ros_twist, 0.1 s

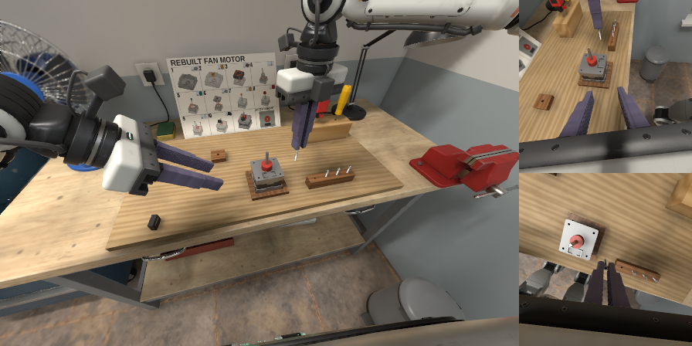R 492 -154 1070, 0 0 -100, 30 -95 0, 8. L 408 60 1070, 27 -65 -71, -93 -38 0, 47. Base. Camera 150 -10 1331, 69 -9 -72, -12 -99 0

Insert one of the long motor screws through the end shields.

right_twist: {linear: {x: 0.061, y: 0.214, z: 0.037}, angular: {x: 0.02, y: -0.02, z: 0.63}}
right_gripper: {position: 0.000}
left_twist: {linear: {x: 0.000, y: 0.000, z: 0.000}, angular: {x: 0.00, y: 0.00, z: 0.00}}
left_gripper: {position: 0.047}
cmd_vel: {linear: {x: 0.000, y: 0.000}, angular: {z: 0.00}}
